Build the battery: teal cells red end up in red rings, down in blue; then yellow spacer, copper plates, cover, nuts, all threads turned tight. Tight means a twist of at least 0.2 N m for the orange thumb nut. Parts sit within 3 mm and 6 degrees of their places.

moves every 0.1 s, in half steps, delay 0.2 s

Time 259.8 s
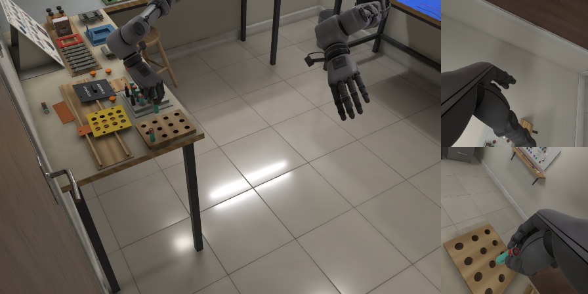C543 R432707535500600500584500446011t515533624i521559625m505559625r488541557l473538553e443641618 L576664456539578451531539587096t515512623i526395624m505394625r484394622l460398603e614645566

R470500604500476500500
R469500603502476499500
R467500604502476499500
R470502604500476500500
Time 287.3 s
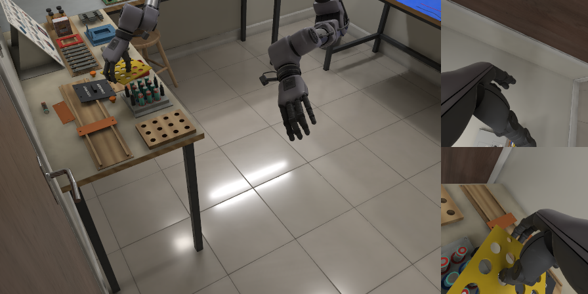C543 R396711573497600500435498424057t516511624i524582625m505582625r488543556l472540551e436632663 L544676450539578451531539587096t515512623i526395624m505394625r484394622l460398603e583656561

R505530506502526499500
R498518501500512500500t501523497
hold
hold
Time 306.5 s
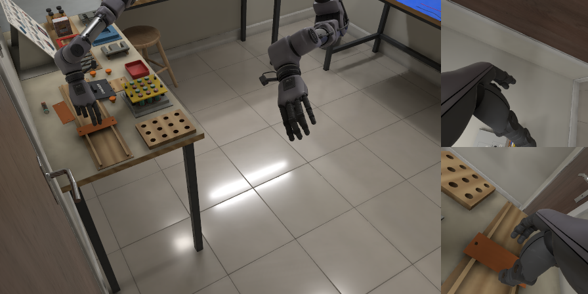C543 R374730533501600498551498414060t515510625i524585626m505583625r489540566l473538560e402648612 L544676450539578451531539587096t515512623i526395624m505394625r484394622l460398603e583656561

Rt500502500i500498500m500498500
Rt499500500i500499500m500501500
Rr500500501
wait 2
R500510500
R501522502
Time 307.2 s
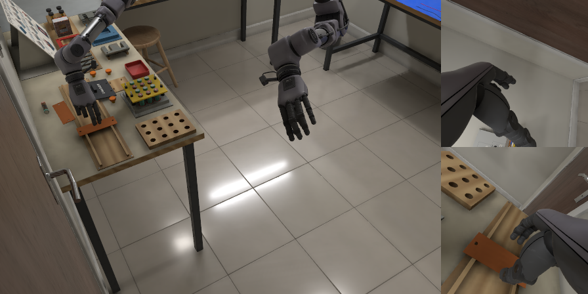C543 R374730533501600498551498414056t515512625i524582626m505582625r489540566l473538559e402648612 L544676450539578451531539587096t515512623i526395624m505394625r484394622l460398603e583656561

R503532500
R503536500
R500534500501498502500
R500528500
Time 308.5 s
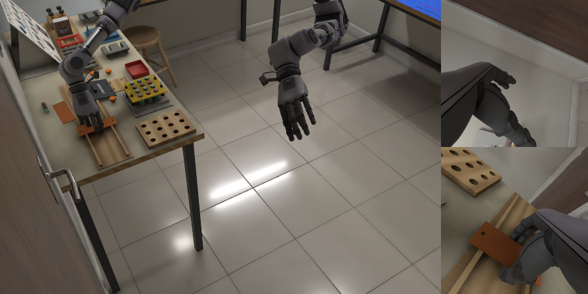C543 R374741533500600500551500414056t516511625i524582626m505582625r489540566l473538559e405650603 L544676450539578451531539587096t515512623i526395624m505394625r484394622l460398603e582656561

hold
hold
hold
Rt500501500i500498500m500498500
Rt500504500i500495500m500495500
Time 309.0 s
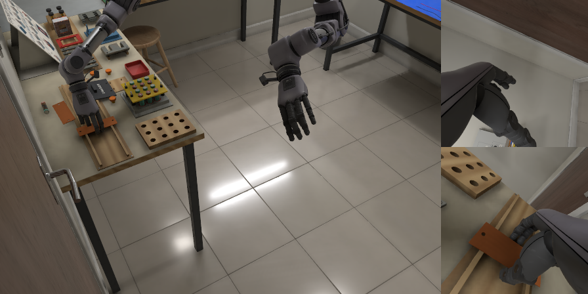C543 R374740533501600499551499414056t515511625i524582626m505582625r489540566l473538559e405650604 L544676450539578451531539587096t515512623i526395624m505394625r484394622l460398603e583656561

Rm500495500
Rt500505500i500495500m500495500
Rt500504500i499494500m500495500
Rt500501500i500499500m500499500
Rt501506499i500498499m500498499r500500499
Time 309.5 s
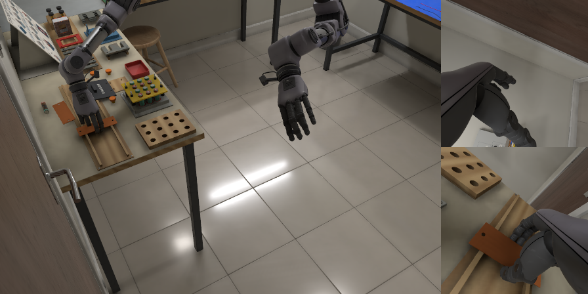C543 R374740533501600499551499414047t515514625i523576626m505576626r489540566l473538559e405650604 L544676450539578451531539587096t515512623i526395624m505394625r484394622l460398603e583656561

Rt501511499i500496499m500497499r500500497l500500498
Rt501513498i500495499m500495498
R502494499r500500497l500500497
R502486499t501512498i499493499m500493498r500500497
R500482500m500493499r500500497l500500498
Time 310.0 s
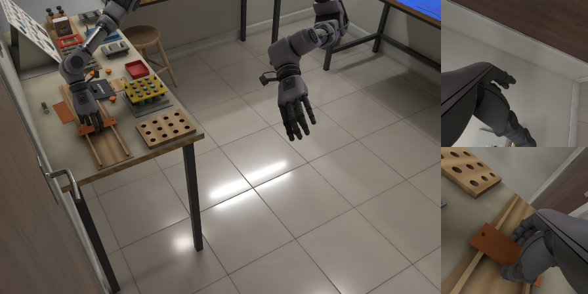C543 R374740533501600499551499414046t515516624i523577625m505577625r489540564l473538557e405650604 L544676450539578451531539587096t515512623i526395624m505394625r484394622l460398603e583656561

R498482501r500500497l500500498
R498488501
R500494500r500501497l500501498
hold
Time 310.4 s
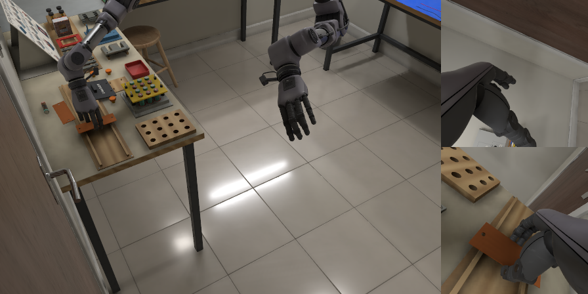C543 R374737533500600499551499414046t515516624i523576625m505576625r489540560l473538555e404650607 L544676450539578451531539587096t515512623i526395624m505394625r484394622l460398603e583656561

Rr500501498l500501498
R500498500
R500488500r500501498l500501498
R501474502
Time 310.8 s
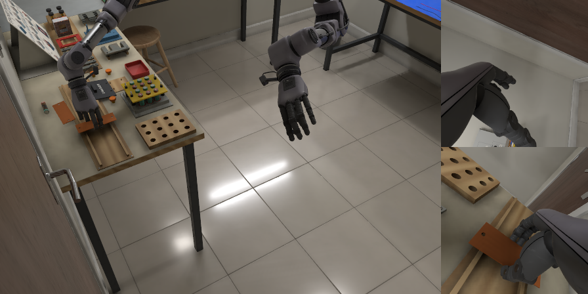C543 R374736533501600499551499414046t515516624i523576625m505576625r488541557l473539553e404650607 L544676450539578451531539587096t515512623i526395624m505394625r484394622l460398603e583656561

R507462512
R517456530
R533450551
R546446568
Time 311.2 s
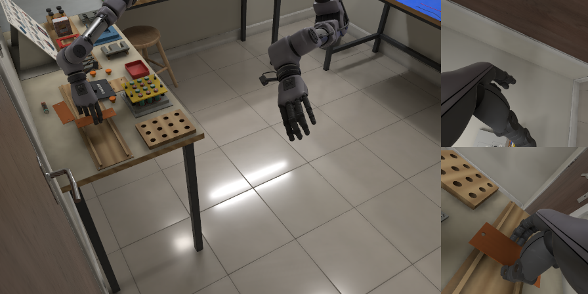C543 R376729536500600499551499414046t515516624i523576625m505576625r488542556l472540551e402647617 L544676450539578451531539587096t515512623i526395624m505394625r484394622l460398603e583656561

R552456581497500500500
R558468584
R561478589
R562488591
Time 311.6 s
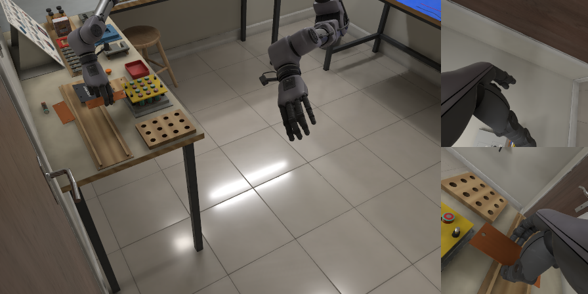C543 R386720550500600498551498414046t515516624i523576625m505576625r488542556l472540551e399637635 L544676450539578451531539587096t515512623i526395624m505394625r484394622l460398603e583656560

R562496591
R562500591
R556502586
R548502571
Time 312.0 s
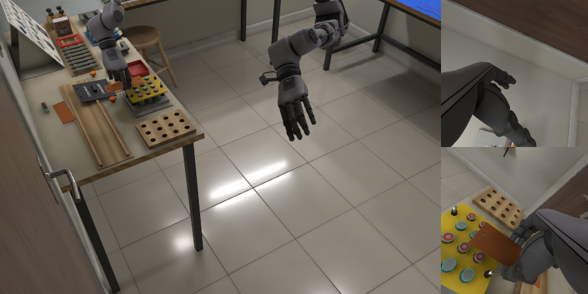C543 R400718570500600498551498414046t515516624i523576625m505576625r488542556l472540551e397622652 L544676450539578451531539587096t515512623i526395624m505394625r484394622l460398603e583656560

R534508549
R519512529
R508510511
hold
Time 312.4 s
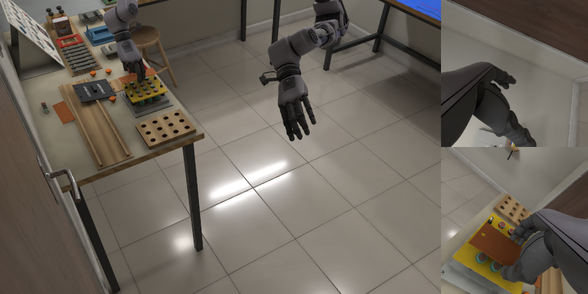C543 R409719584500600497551498414046t515516624i523576625m505576625r488542556l472540551e403614662 L544676450539578451531539587096t515512623i526395624m505394625r484394622l460398603e583656561

hold
hold
R500506500499498498500
R499514498497498500500
R499516498
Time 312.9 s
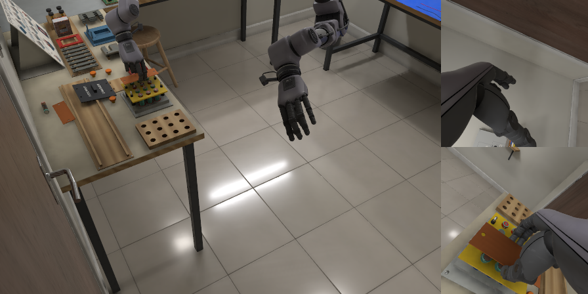C543 R409720585500600498551498414046t515516624i523576625m505576625r488542556l472540551e403615662 L544676450539578451531539587096t515512623i526395624m505394625r484394622l460398603e583656561

R502516499
R500514500
R500512500
R500512500
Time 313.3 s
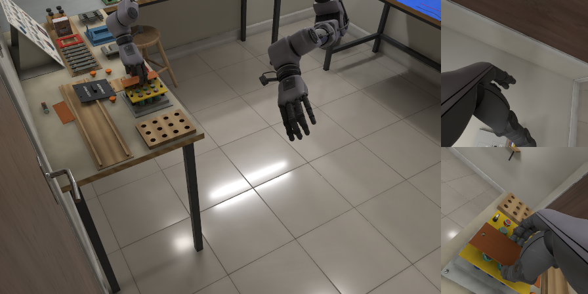C543 R409723584501600496552497415046t515516624i523576625m505576625r488542556l472540551e406618661 L544676450539578451531539587096t515512623i526395624m505394625r484394622l460398603e583656561

R500512500t500512498r500501500l500501500
hold
R500502500
hold
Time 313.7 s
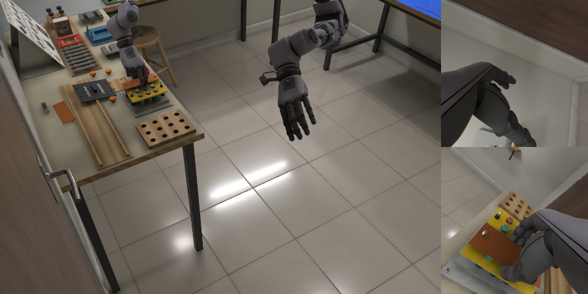C543 R409726584501600496552497415046t515515624i523576625m505576625r488542556l472540551e408621661 L544676450539578451531539587096t515512623i526395624m505394625r484394622l460398603e583656561

hold
Rt500509499i500496500m500496499
Rt500503500i500499500m500499500
Rt500499500i500501500m500501500
hold
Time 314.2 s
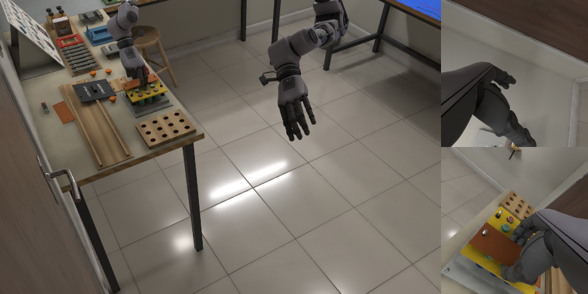C543 R409726584501600497552497415046t514515624i523576625m505576625r488543556l472540551e409621661 L544676450539578451531539587096t515512623i526395624m505394625r484394622l460398603e583656561

Rt500499500i500501500m500501500
Rt500499500i500501500m500501500
Rt500498500i500502500m500502500
Rt500498500
Rt500498500
Rt500498500
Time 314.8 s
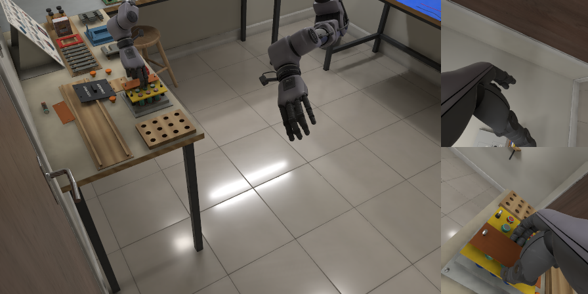C543 R409726584501600497552497415050t514513624i523578625m505578625r488543556l472540551e408621661 L544676450539578451531539587096t515512623i526395624m505394625r484394622l460398603e583656561

hold
R498498501
R498492501
R498480501
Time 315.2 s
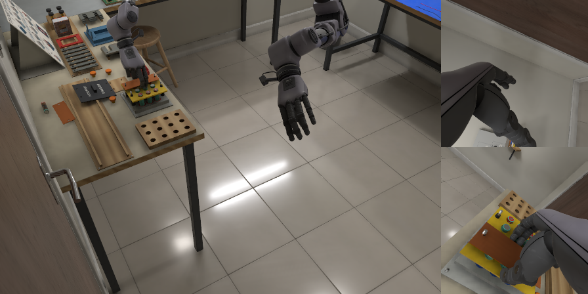C543 R409726584501600497552497415053t514512624i523579625m505579625r488543556l472540551e408621661 L544676450539578451531539587096t515512623i526395624m505394625r484394622l460398603e583656561

R498470501t500501500i500501500m500501500r500498505l500498504
R500472500t501502500r500497506l500499504
R500478500r500498507l500499504
Rr500499505l500499504
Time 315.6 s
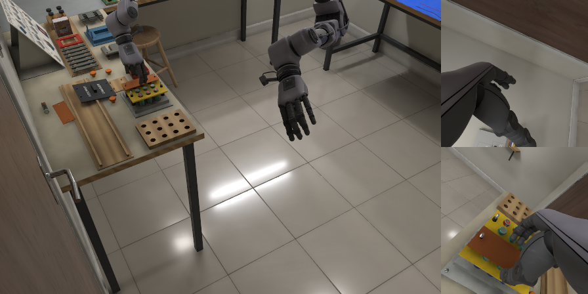C543 R409721585501600497552497415053t514512624i523580625m505580625r488541560l473539554e403615662 L544676450539578451531539587096t515512623i526395624m505394625r484394622l460398603e583656561

R500496500r500500504l500499504
Rl500499503
hold
Rr500500501
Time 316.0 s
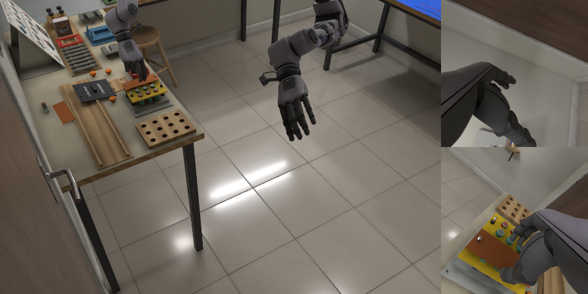C543 R409719585501600497552497415053t515513624i523580625m505580625r489540565l473538558e402614662 L544676450539578451531539587096t515512623i526395624m505394625r484394622l460398603e583656561

Rt500498501i501504501m500496498l500500501
Rt500490502i501512502m500479488
Rt500481500i502516501m500466469
Rt500479498i502517499m500470460
Rt500485497i501513497m500485467
Rm500497480
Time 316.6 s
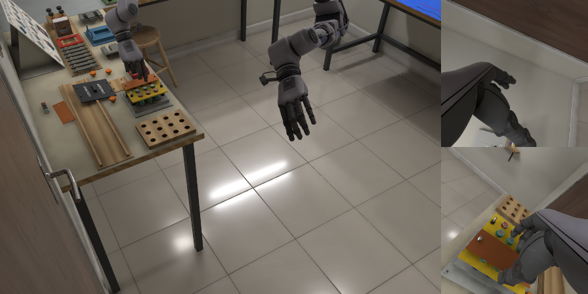C543 R409719585501600496552497415059t515499625i525594627m505551604r489540566l473538560e402613662 L544676450539578451531539587096t515512623i526395624m505394625r484394622l460398603e583656561

Rm500500490
hold
hold
hold
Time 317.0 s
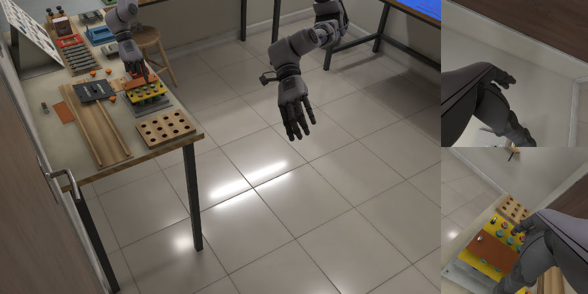C543 R409719585501600496552497415069t515488623i525601626m505544575r489540566l473538560e402614662 L544676450539578451531539587096t515512623i526395624m505394625r484394622l460398603e583656561

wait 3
R493494498t500508502i500501500
R480488493t500512502i500497500
R455488483500502500500t500514501i499494499
R432492476t500512496i499491499
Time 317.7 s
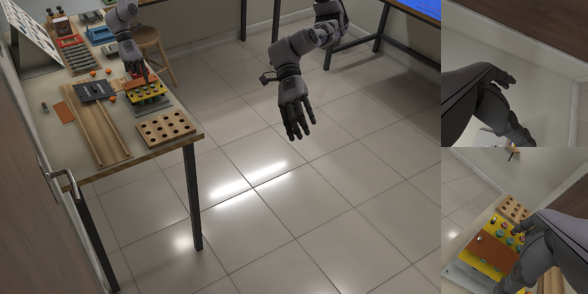C543 R408718584501600496552497415066t515492624i525601626m505544575r489540566l473538560e399612660 L544676450539578451531539587096t515512623i526395624m505394625r484394622l460398603e583656561

R415498469500502500500t500511491i499491497
R402500465500504500500t500510487i499490493
R399500465501506502500t500505492i499490489
R402498465501510502500t500504493i499492488
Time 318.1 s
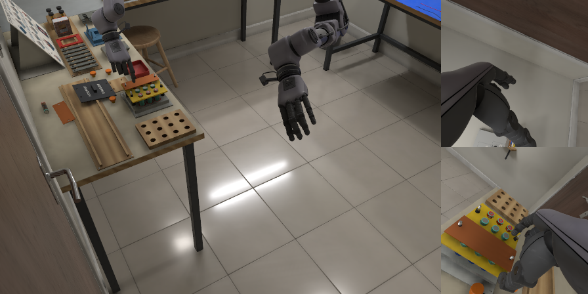C543 R392717579501600497550497414043t515509619i524589624m505544575r489540566l473538560e385607649 L544676450539578451531539587096t515512623i526395624m505394625r484394622l460398603e583656561

R405500466501514502500t500503495i500496493
R405500466501520502500t500501499i500500501
R402500465503530500500t501504499i500497500m500500498r500500499l500500499
R402500465504540502500t500501500i500499499m500500499r500499500l500499500
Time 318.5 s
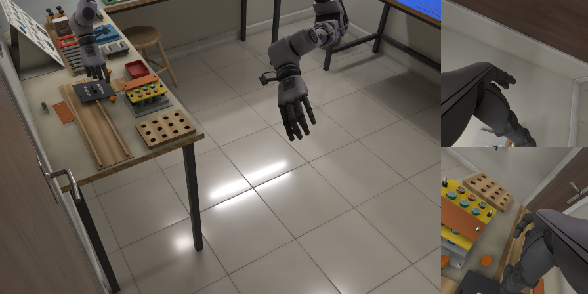C543 R373717572500600497545498411032t515514610i524579612m505544575r489540566l473538560e381608643 L544676450539578451531539587096t515512623i526395624m505394625r484394622l460398603e583656561

R403502467504550502500t500504499i500496497m500500499r500500499l500500499
R402502465506560501500t500505499i500495498m500500497r500500497l500500497
R408502466507562502500t500506499i499494499
R415506469507566502500t500497500i500502499m500500502r500500501l500500501
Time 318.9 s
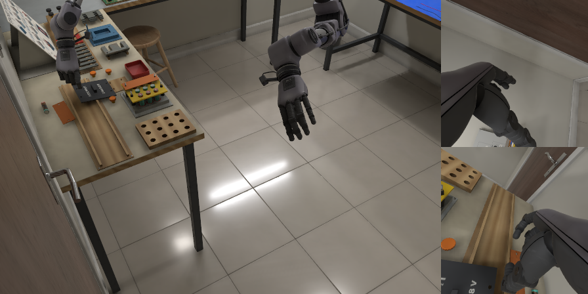C543 R352717565499600500517500401029t516517609i524577612m505544573r489540566l473537559e381616638 L544676450539578451531539587096t515512623i526395624m505394625r484394622l460398603e583656561

R439520478506570501500r500500503
R464534485506572501500t500494500
R487548492506572501500
R496552495506572501500
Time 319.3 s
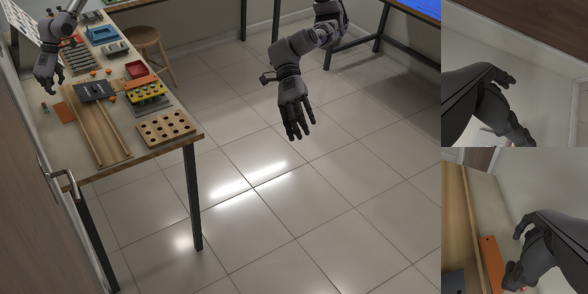C543 R333720558502600506462506408028t515517609i524576610m505544574r489540566l473538559e390632629 L544676450539578451531539587096t515512623i526395624m505394625r484394622l460398603e582656561

R500552500504570499500
R500548500503564498500
R502534499503546498500
R502522499503528500500
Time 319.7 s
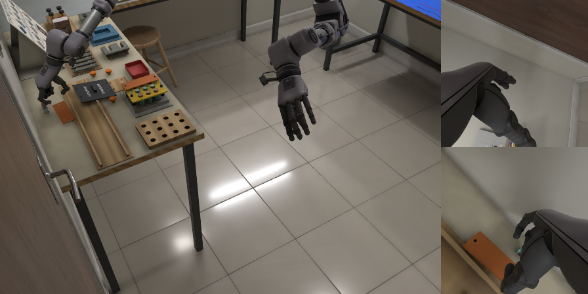C543 R332730558507599507424510435031t516515609i524577610m505544574r489540566l473538559e399643622 L544676450540578451531539587096t515512623i526395624m505394625r484394622l460398603e582656561

R500510500501512502500
hold
hold
Ri500501500
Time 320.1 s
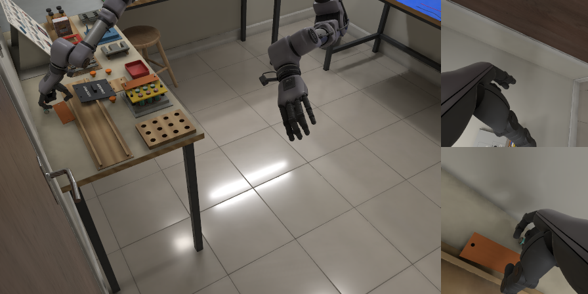C543 R333735558510599507411512455031t516515609i524577610m505544574r489540566l473538559e403647616 L544676450539578451531539587096t515512623i526395624m505394625r484394622l460398603e582656561

Rt513508503i501507502m500500505r500500501
Rt538528501i503532505m500511532r500499516l500499506
R500500500t550551489i505549499m500554551r499526547l499507528
Rt537565472i505549490m500598528r494577547l492543544
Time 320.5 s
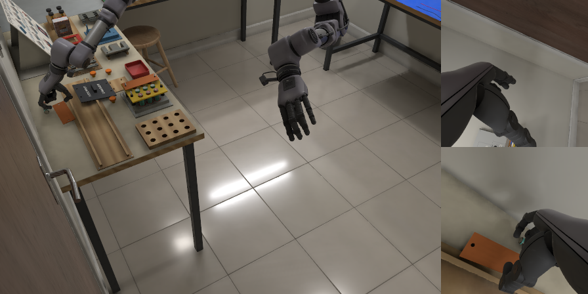C543 R332735558510599507411512455029t523519611i524582612m505543578r489540567l473538559e403647616 L544676450539578451531539587096t515512623i526395624m505394625r484394622l460398603e583656561

Rt507562464i503531486m500597494r492598517l484579523
Rt489541475i502514490r493575488l484576496
Ri501507493m500511492l492537487
Rt490505500i500500501m500494505r499510491l498508494
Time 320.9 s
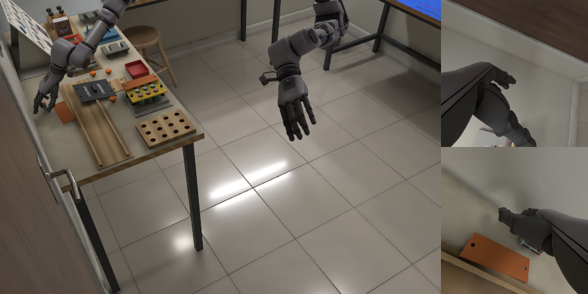C543 R333735558510599507411512455035t569591581i529637604m505643612r482623615l462596603e403647616 L544676450539578451531539587096t515512623i526395624m505394625r484394622l460398603e583656561

Rt493494509i499492507m500450521r502478513l502492506
Rt489486515i498479517m500406498r507423512l509457513
Rt482480516i497476516m500405457r509400474l516425490
Rt481484510m500442441r505428445l513432459
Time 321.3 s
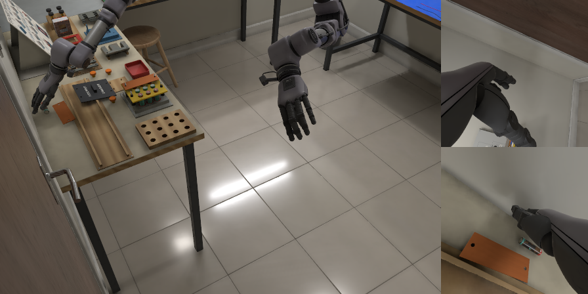C543 R332735558510599507411512455003t553596584i529631609m505596627r484610619l460603600e403647616 L544676450539578451531539587096t515512623i526395624m505394625r484394622l460398603e583656561

Rt486491505i499490505m500485460r501474445
Rt494494502i499494503l501494471
Rt497497502m500500494
R502500499500502500500m500501495l500501495
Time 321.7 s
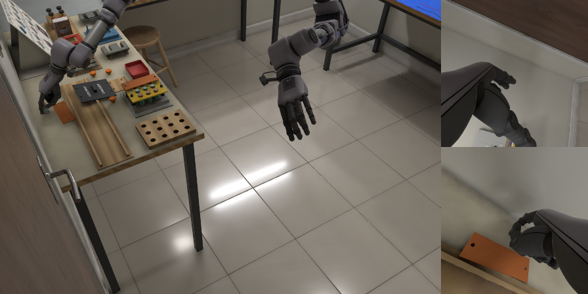C543 R332735558510599507411512455000t534580594i527612620m505539569r489538561l473535559e403647616 L544676450539578451531539587096t515512623i526395624m505394625r484394622l460398603e583656561

R510500497500504500500t499499500
R522500493498508501500l500500499
R542500489498512504500
R559500486498518504500
